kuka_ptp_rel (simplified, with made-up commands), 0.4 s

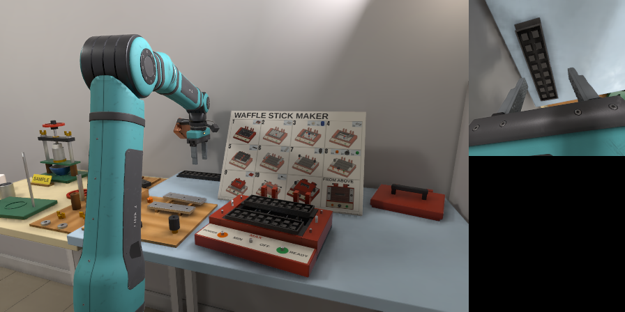R joints 0 11 95 0 74 -77, 761 -2 77, 1 1 -100, -97 24 -1, 70. Camera -348 -310 368, 96 14 -24, 14 -99 -2

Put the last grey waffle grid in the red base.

PTP_REL {A1 -0.10, A2 0.45, A3 -0.46, A4 -0.12, A5 0.81, A6 0.06}
